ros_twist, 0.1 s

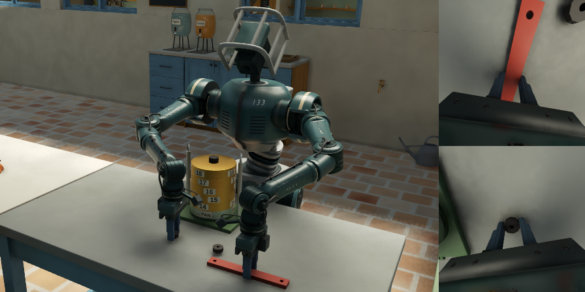R 543 -14 16, 0 0 -100, 98 22 0, 31. L 598 272 14, 1 0 -100, -100 -5 -1, 30. Base. Camera 1578 701 727, -83 -45 -32, -49 87 3

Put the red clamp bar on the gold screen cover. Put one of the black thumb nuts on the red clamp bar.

right_twist: {linear: {x: 0.001, y: -0.001, z: 0.037}, angular: {x: -0.01, y: 0.00, z: 0.04}}
right_gripper: {position: 0.000}
left_twist: {linear: {x: 0.006, y: -0.006, z: 0.043}, angular: {x: 0.00, y: 0.00, z: 0.00}}
left_gripper: {position: 0.000}
cmd_vel: {linear: {x: 0.000, y: 0.000}, angular: {z: 0.00}}
